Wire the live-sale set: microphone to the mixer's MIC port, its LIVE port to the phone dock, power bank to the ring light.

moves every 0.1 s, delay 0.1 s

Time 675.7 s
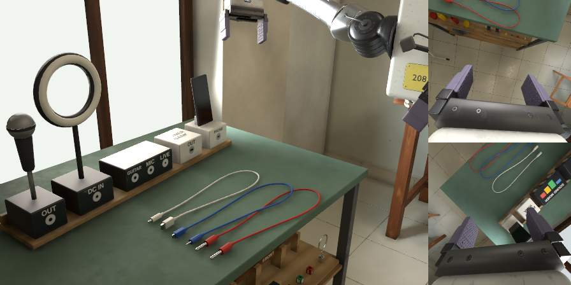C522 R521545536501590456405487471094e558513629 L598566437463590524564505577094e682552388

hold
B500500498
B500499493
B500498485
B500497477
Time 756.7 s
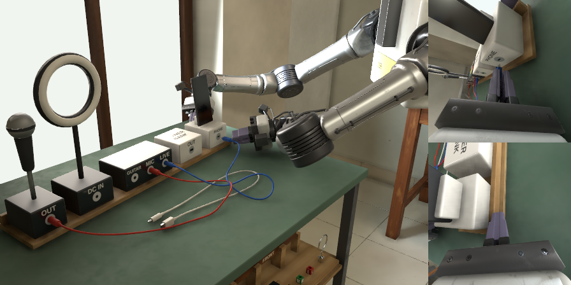C522 R484623578482565426414526544000e570598638 L515620550403522507523594524005e552589468

L496498504501500497500
L495498504
L496500503
L496500503
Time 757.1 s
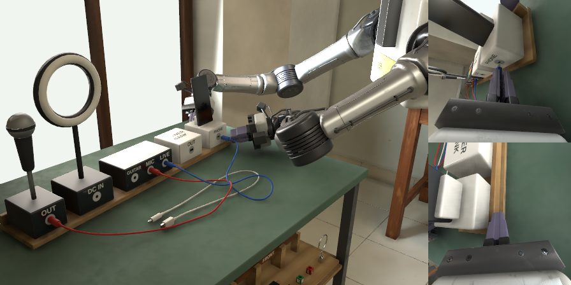C522 R484622578482565426414526544000e570598638 L514619551403524507525594524005e551588469

R501500500 L496500503
L496499504
R502500499 L495499505
R503500498 L493498505501501501500
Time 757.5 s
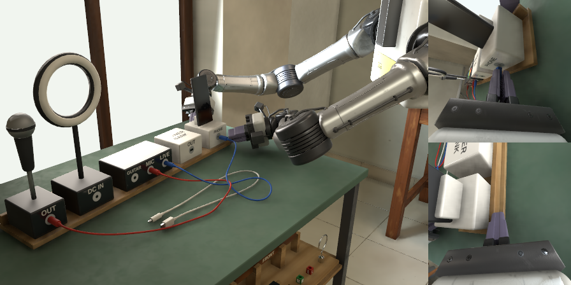C522 R485623578482565426414526544000e570598638 L513619552403525507525594524005e551588470

R503500498 L492497506501502501500
R504500497 L490497507501503501500
R504500497 L489497508
L491497507
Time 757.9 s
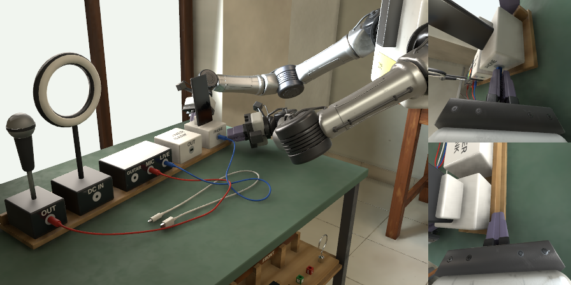C522 R485622578481565426414525544000e571598638 L511619553403525507526593524005e551588471

hold
R502500498 L494498504
R501500500 L497499502501501501500
R500500500 L499499501
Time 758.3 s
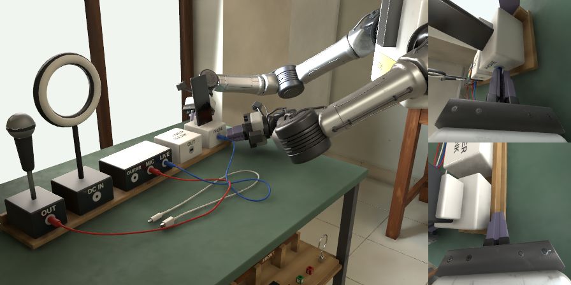C522 R485622578481565427414525545000e571598638 L511619553403525507526593525005e551588471

R500500501 L501500500500500500500
R500500501 L502500499
hold
hold
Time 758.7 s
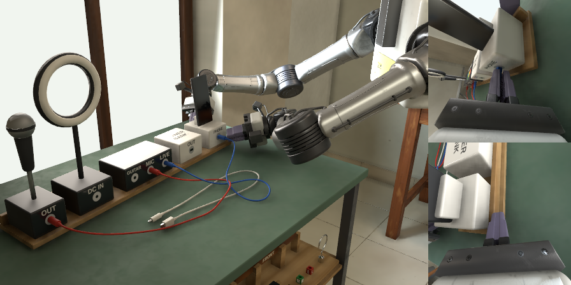C522 R484622578482565426414526544000e570598638 L511619553403525507526593525005e551588471

hold
L501500500500500500515
hold
hold
L501500499
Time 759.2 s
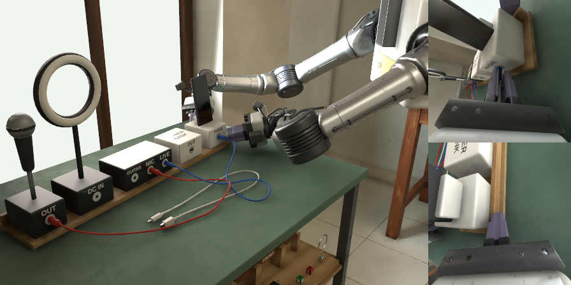C522 R485622578482565426414526544000e570598638 L512619553403525507526593525008e551588470

hold
hold
L501500500
L504499501
L509497503
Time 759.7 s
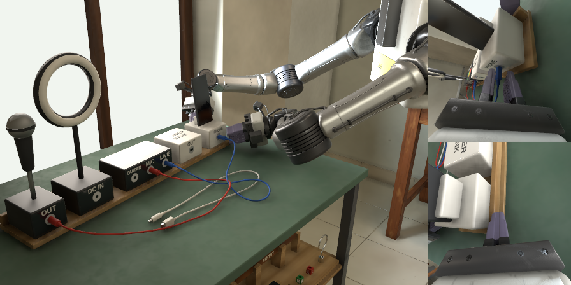C522 R485622578482565426414526544000e570598638 L512619553403525507526593525020e551588470

L516493505501500499500
L522487506503500498500
L522480505507500495500
L519475503510500492500
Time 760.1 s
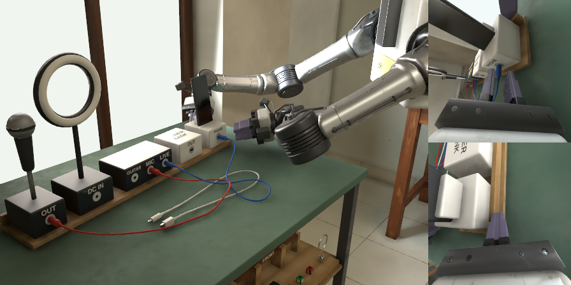C522 R485622578482565426414526544000e570598638 L517617554404526508527593526020e551588472

L513474497513498492500
L507478490515496494500
L499487481515493497500
L492496472514490500500
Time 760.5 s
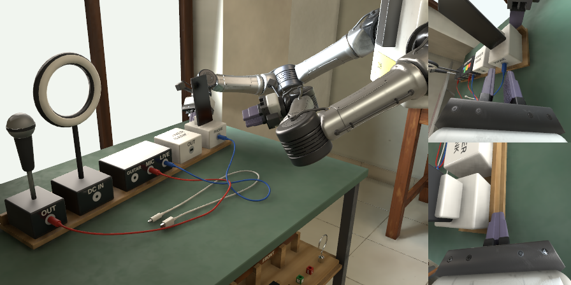C522 R485622578482565426414526544000e570598638 L524605554407534511536582544020e552588468

L488500467514489502500
L487502466514488502500
L487503465514488502500
L487502465514488502500
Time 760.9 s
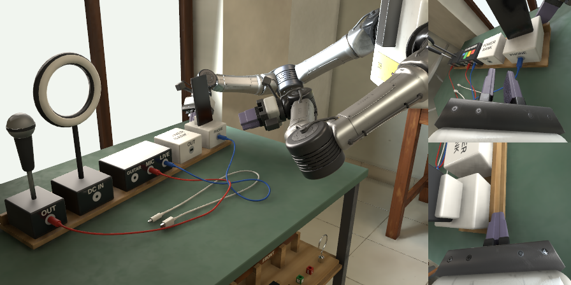C522 R485622578482565426414526544000e570598638 L521604542406532505528572563020e556591457

L487502465514487502500
L487503466515487502500
L487503466515488502500
L487502465514488502500
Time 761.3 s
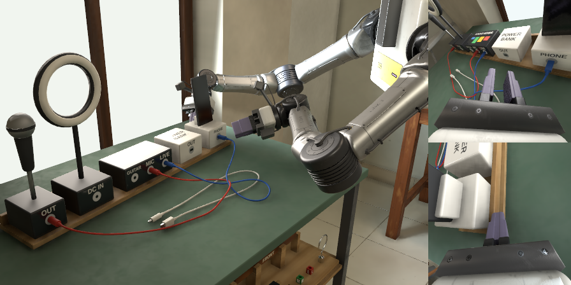C522 R485622578482565426414526544000e570598638 L514606525405530492510554583020e562593447

L487502465513488502500
L488503467513488502500
L488503467514488502500
L488503466514488502500e511498484
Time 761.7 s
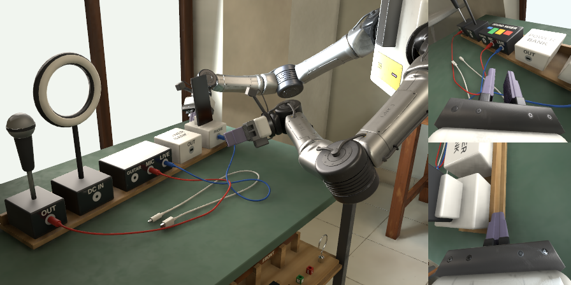C522 R485622578482565426414526544000e570598638 L509606512406530483495538592020e568594439

L488503465514488502500
L488503466514488502500
L488503466514488502500
L488503465514487502500
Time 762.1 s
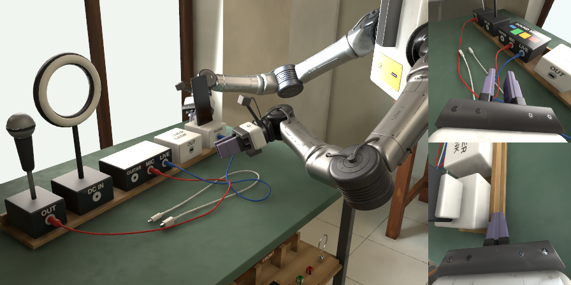C522 R485622578482565426414526544000e570598638 L504608497409532473477517596020e574594432

L488503466514487502500
L488503466514488502500
L488503466514488502500
L488503465514488502500
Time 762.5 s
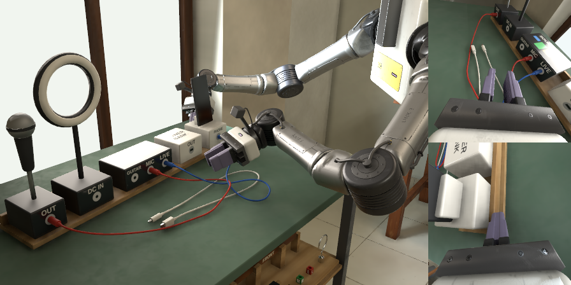C522 R485622578482565426414526544000e570598638 L497609480415537462457493590020e578594427

L488503466514488502500
L488504467514488502500
L488507466513488502500
L488509467513489502500
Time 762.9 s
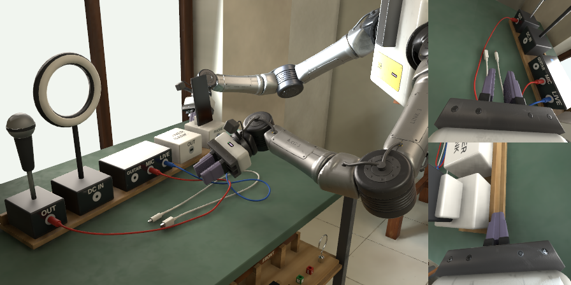C522 R485622578482565426414526544000e570598638 L493611467421543457444476579020e581593424

L489511468512490502500
L490512470511491501500
L492510477508493501500
L495506485505496501500
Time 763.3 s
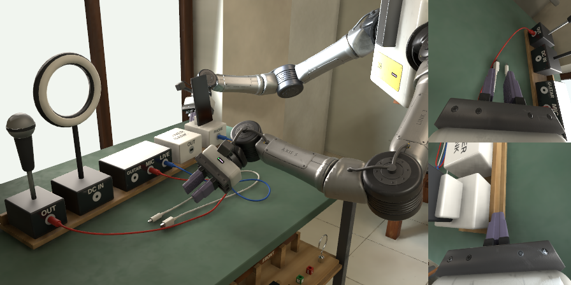C522 R485622578482565426414526544000e570598638 L487616451428550453432459561020e584593422

L498503494502498500500
L500501498
hold
hold
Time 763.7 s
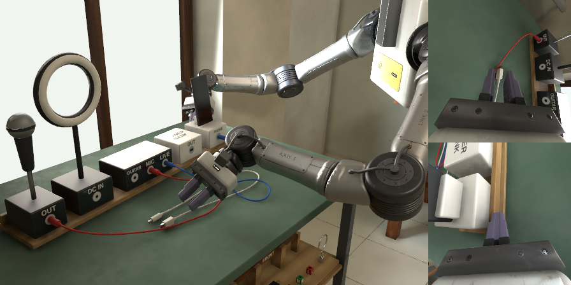C522 R485622578482565426414526544000e570598638 L485617447429552452430456556020e584593421

L497503500500500500493
L493507501
L489512502
L487514502499500501500
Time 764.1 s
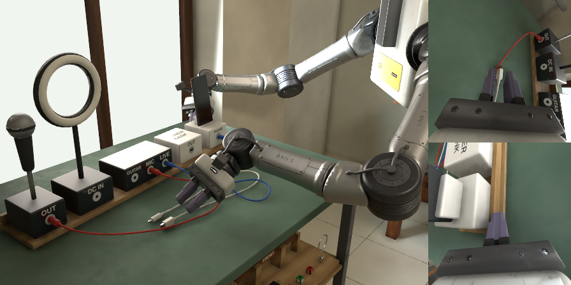C522 R485622578482565426414526544000e570598638 L483619448429552452430456556015e584594422

L489513502
L493511502
L497509502
L498507502
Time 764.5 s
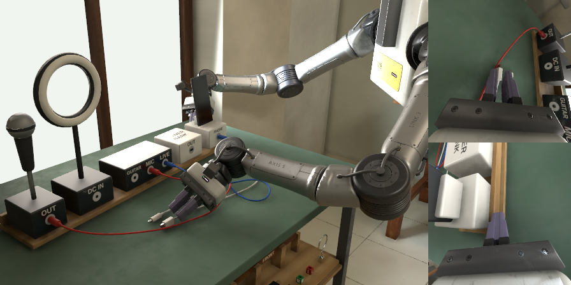C522 R485622578482565426414526544000e570598638 L479625449429551452430456556013e581596427

L499504502
L499502501
hold
L500500499500500500487
hold
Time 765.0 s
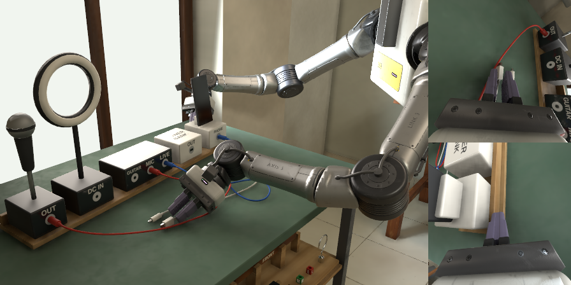C522 R485622578482565426414526544000e570598638 L479626449429551452430456556013e581597428

hold
hold
L500500500
hold
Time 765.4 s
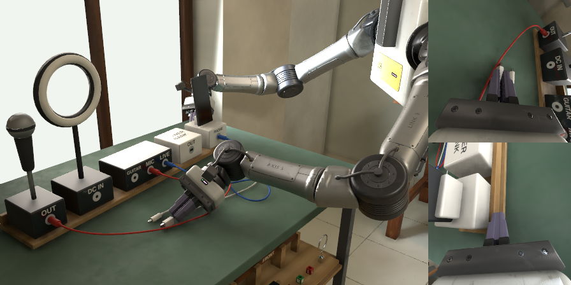C522 R485622578482565426414526544000e570598638 L479626449429551452430456556004e581597428

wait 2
L502500502
L504499505
L507496508
L509491510499501500500
L508485507496503499500
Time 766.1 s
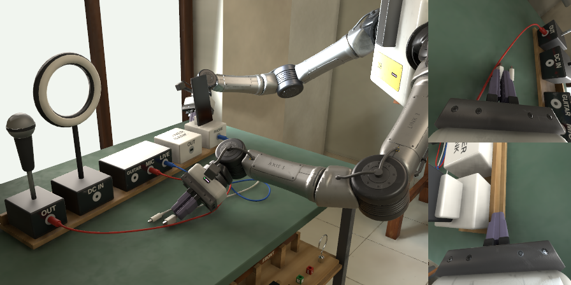C522 R485622578482565426414526544000e570598638 L480626451429551452430456556004e581597428

L507479503493505499500
L506477503489508499500
L506480506486510498500
L506488513485510498500
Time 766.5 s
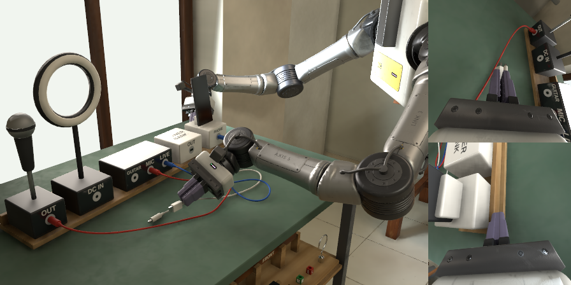C522 R485622578482565426414526544000e570598638 L484617454426547452434463566004e582594424

L507494519485510498500
L508497523485510498500
L508498523486510498500
L507499524486511498500
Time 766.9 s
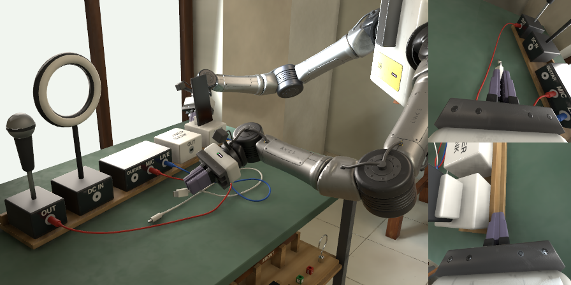C522 R485622578482565426414526544000e570598638 L487614461420539454445482581004e581592424

L507500524485511498500
L508499524485510498500e494497503
L508499524486510498500
L508499524486511498500
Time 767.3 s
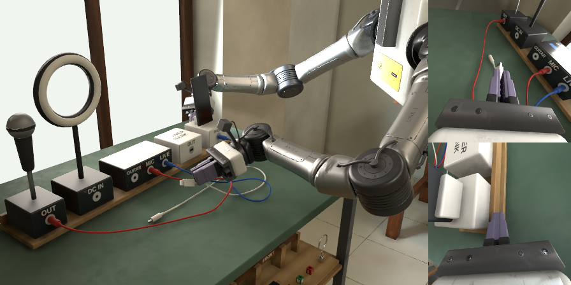C522 R485622578482565426414526544000e570598638 L490613472414531460458503591004e579592425

L508500524486511499500
L508500525485511498500
L508500525485510498500
L508499525485510498500
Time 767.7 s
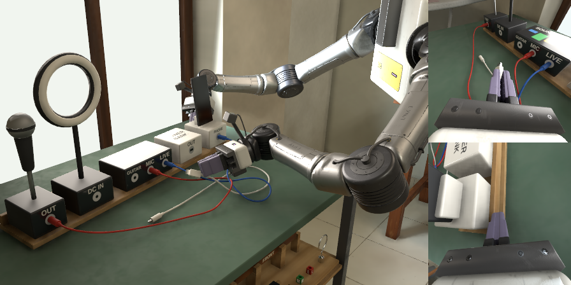C522 R485622578482565426414526544000e570598638 L494613482409526468474524593004e577592427

L508499524486510498500
L508499524486511498500
L508500525485511498500
L508500525485510498500
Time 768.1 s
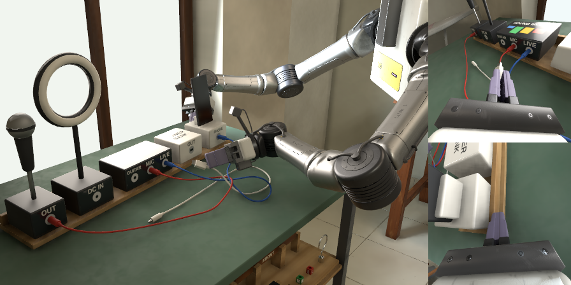C522 R485622578482565426414526544000e570598638 L497613493405522477489545589004e574591430

L508500524486510498500
L508499524486511498500
L509500525486511498500
L509501525486510498500
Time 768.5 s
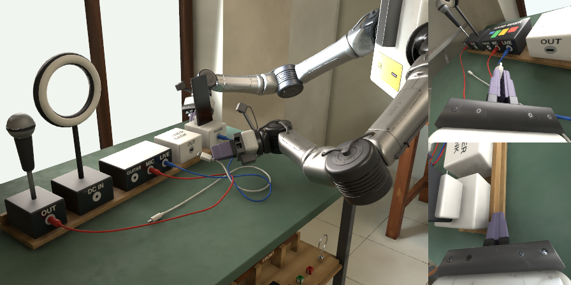C522 R485622578482565426414526544000e570598638 L501612504403521488504564577004e570591433

L507501524485510498500
L504503523485511498500
L499505520485511498500
L493509516486510498500
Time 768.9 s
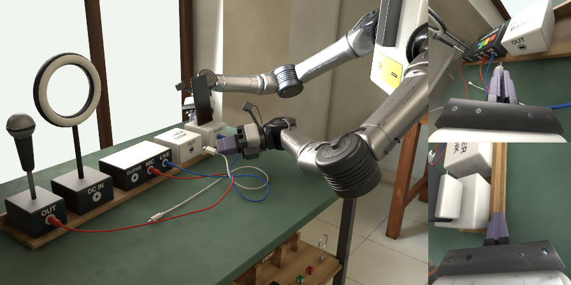C522 R485622578482565426414526544000e570598638 L503613515402522498517579559004e566589437

L489512513486510498500
L488511512488509499500
L488508511492506499500
L491505507496503499500
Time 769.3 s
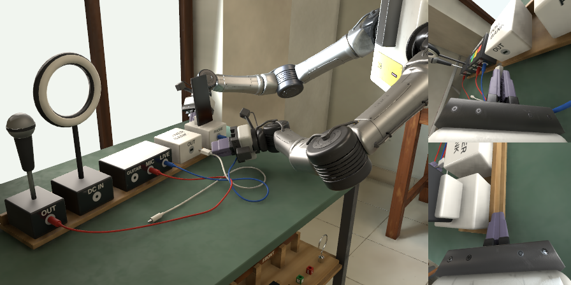C522 R485622578482565426414526544000e570598638 L499617521403525508526589538004e562587440

L494502504
hold
L500500500500500500500
hold
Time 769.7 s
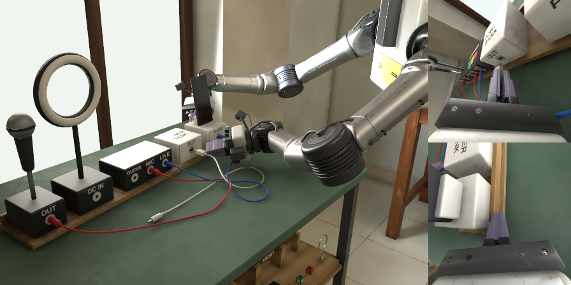C522 R485622578482565426414526544000e570598638 L496619523404526509527590534004e561586442

L500500500
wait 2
L498500502499500498500
L496500504499501496500e494493503
L495500504
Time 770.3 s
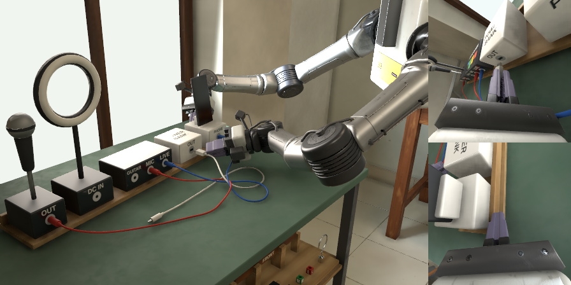C522 R485622578482565426414526544000e570598638 L496619524404527509528590534004e560586443

L495500503
L496501503
L496500503
L496500503
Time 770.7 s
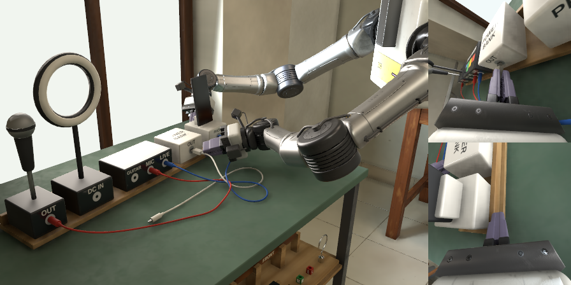C522 R485622578482565426414526544000e570598638 L494619525405529510531589533004e558584444

R501500499 L494499505
L493498507501501501500
R502500498 L492497508
R502500498 L490497510501503501500
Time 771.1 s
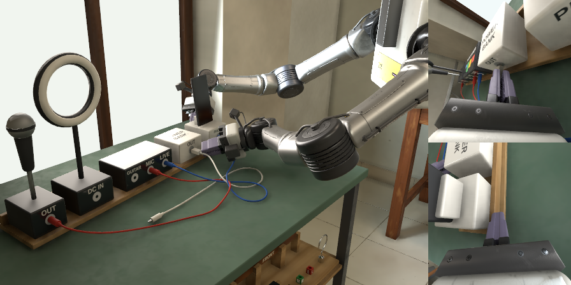C522 R485622578482565426414526544000e570598638 L493619526405529509531589533004e558584446

R502500498 L489496511
R502500498 L490497509502503502500
hold
R501500499 L494498505501502501500
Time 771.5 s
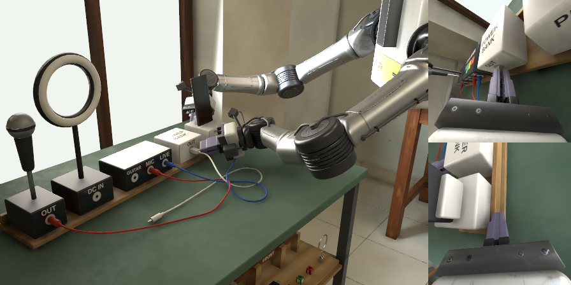C522 R485622578481565426414525544000e571598638 L492619527405529509531589533004e557584447

R500500499 L496499503
R500500500 L499500501500501500500
R499500500 L500500500
L501500500500500500500
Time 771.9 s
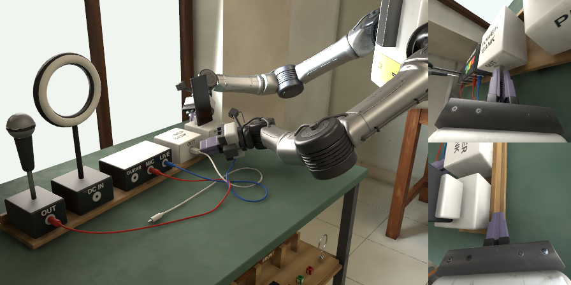C522 R485622578481565426414525544000e571598638 L492619527405529510531589534005e557584446

R500500500
hold
hold
L501500499500500500515
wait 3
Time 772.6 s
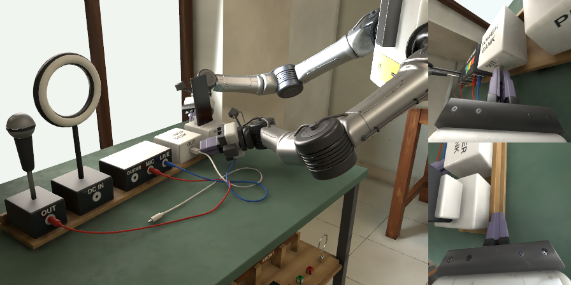C522 R484622578482565426414526544000e570598638 L492619527405529510531589533005e558584446

hold
hold
R500499501 L502499501
R499497503 L506498502
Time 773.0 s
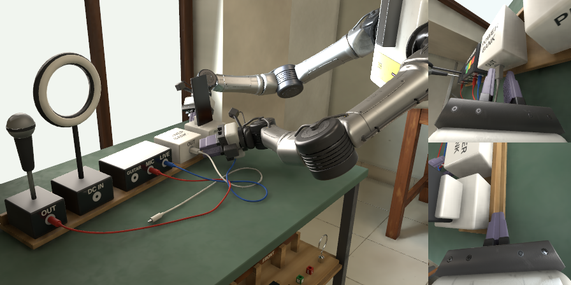C522 R484622578482565426414526544000e570598638 L492619526405529510531589533020e558584446

R498492508 L512493503
R499485513 L519487505
R501477518 L522479505
R504471521 L522471504
